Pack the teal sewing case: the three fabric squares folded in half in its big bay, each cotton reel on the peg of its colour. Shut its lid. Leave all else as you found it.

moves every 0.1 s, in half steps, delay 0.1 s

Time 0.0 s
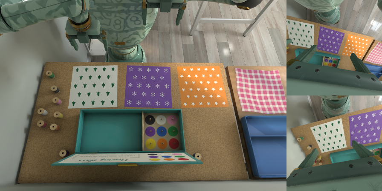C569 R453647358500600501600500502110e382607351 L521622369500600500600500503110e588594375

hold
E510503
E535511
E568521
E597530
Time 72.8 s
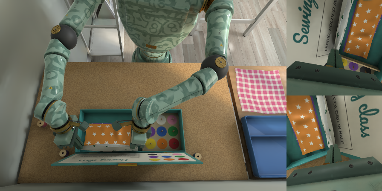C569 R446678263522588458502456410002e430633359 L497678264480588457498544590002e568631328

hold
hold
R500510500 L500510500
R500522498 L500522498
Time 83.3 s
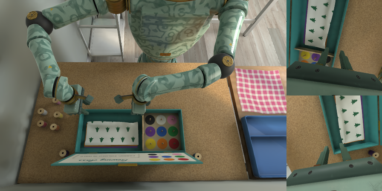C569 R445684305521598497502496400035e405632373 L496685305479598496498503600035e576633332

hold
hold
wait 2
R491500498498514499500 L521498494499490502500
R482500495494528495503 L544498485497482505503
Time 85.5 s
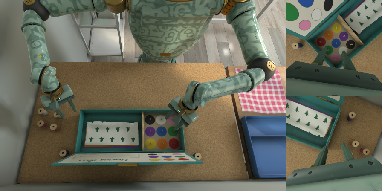C569 R424685298511591461414489450048e399628390 L542683287477593472435506576048e621640334

R476500495494534495500 L551498481497478503500
R474500495494534495500 L550500479497478505500
R476504495494532495500 L542506473497478505500
R479508492495530497500 L534510467499480502500
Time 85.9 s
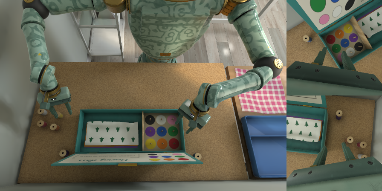C569 R418686297504589455404491473048e399628392 L552683283479592466423505564048e627642337

R478512490495530497500 L529514465499480502500
R478512490495530497500 L527514465497480503500
R479510492495530497500 L529514465497480505500
R477510492493530496500 L529514465497480505500
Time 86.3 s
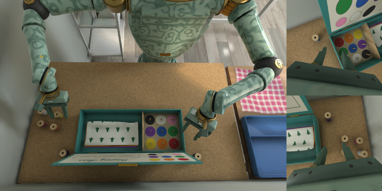C569 R414688294495588453400493496048e399629391 L559687275482591462414504551048e628644338

R477512492493530496500 L529514465497480503500
R477512492495530497500 L529514465497480503500
R479510492495530497500 L529514465497480503500
R479510492494530495500 L530516466497480505500
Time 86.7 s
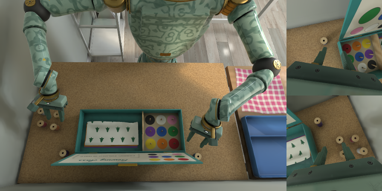C569 R409691293487586451402496519048e400631389 L566690267485590458407502538048e628646338

R477510492494530495500 L528514467497480505500e498498501
R479510493495528497500 L526512468497482503500e497494497
R488506495498518499500 L517506480498490501500
R496502499 L507504494500496500500
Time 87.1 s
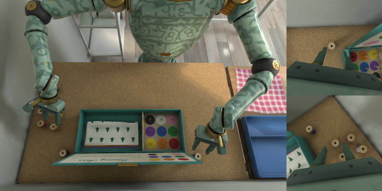C569 R404694291479585452408500539048e400633387 L571693260489588455403500525048e627646338

hold
hold
L501514496
L502532487
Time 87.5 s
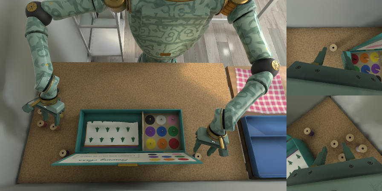C569 R404694291478585452409500541048e400633387 L572694259489588455403500524048e627647338

L501540483
L502536485
L501528489
L500520494498500501500
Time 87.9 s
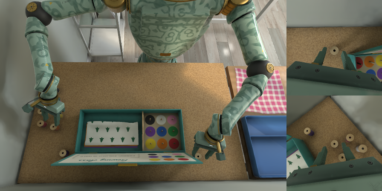C569 R404694291478585452409500540048e400633387 L572702256489589455403500524048e623650338

L496518495
L498516494
L499510498
hold
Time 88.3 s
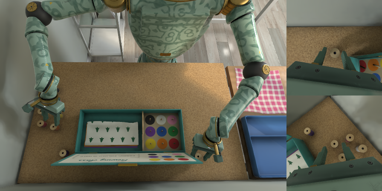C569 R404694291478585452409500540048e400633387 L572706255489588454403500524048e621652338

hold
L500498500500500500488
L500498500
hold
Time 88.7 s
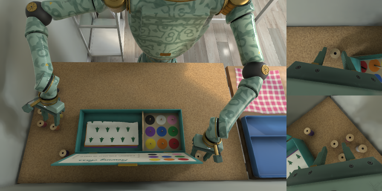C569 R404694291478585452409500540048e400633387 L572706255489588454403500524036e621652338

hold
L501498502500500500487
hold
hold
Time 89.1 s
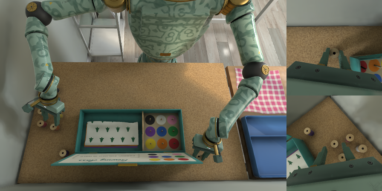C569 R404694291478585452409500540048e400633387 L572706255489588455403500524029e621652338

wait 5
L501484502
L501470504
L501464504
L500464506
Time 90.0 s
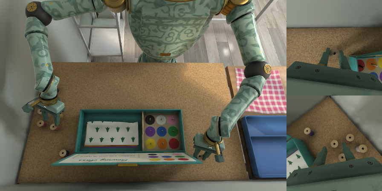C569 R404694291478585452409500540048e400633387 L572701255489588454403500524029e623650337

L497456520
L497452532
L496448537
L493450540
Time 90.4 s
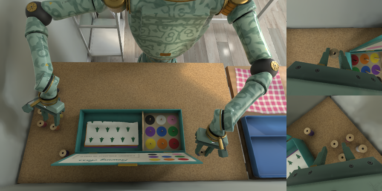C569 R404694291478585452409500540048e400633387 L571691261489588454403500524029e628645338

L475468545500502500500
L459484551500504500500
L447490555502506499500e494486493
L447490555e489480491
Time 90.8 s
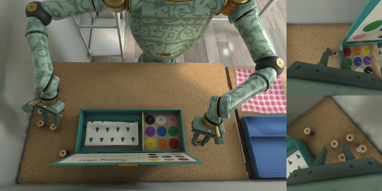C569 R404694291478585452409500540048e400633387 L563686271488588454404500526029e629642337

L447492555500504500500e487486491
L448494552500506500500e485486490
L451500545e480482487
L454506534502502501500e474488489
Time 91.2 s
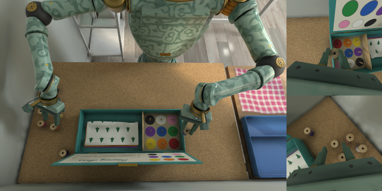C569 R404694291478585452409500540048e400633387 L552685282487588454404501529029e626638335

L454510530502502501500e472490489
L454510530500504500500e469488488
L456510527e469492488
L456510527500502500500e468490489
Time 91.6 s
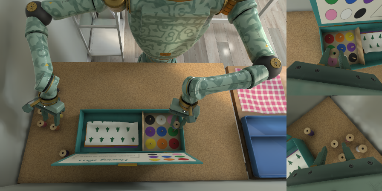C569 R404694291478585452409500540048e400632387 L542687288486588455405500531029e619636333

L456510529e466488489
L458508529500502500500e466492491
L474506518
hold
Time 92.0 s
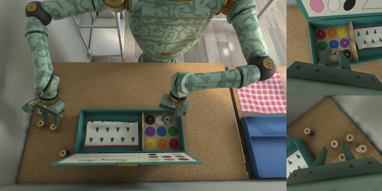C569 R404694291478585452409500540048e400632387 L533689293485588455405501532029e612635331

hold
hold
L498504486
L494510471
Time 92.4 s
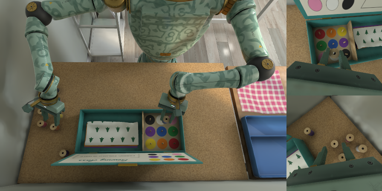C569 R404694291478585452409500540048e400632387 L533690291485588455405501532029e612635331

L491514463
L492514465
L494514473
L494518481
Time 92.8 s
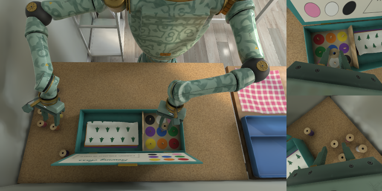C569 R404694291478585452409500540048e400632387 L532693284486588455405501532029e608637331

L495522491
L499520498
L500510500
hold
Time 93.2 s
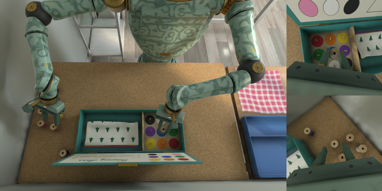C569 R404694291478585452409500540048e400632387 L531697283485588455405500532029e607640331

L501500502
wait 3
L502502501
L502504501
L502508501
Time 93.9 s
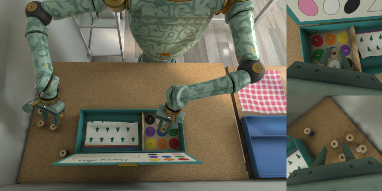C569 R404694291478585452409500540048e400632387 L531698283485588455405501532029e607640331

L501508502
L501508502
L501508502
L501510502
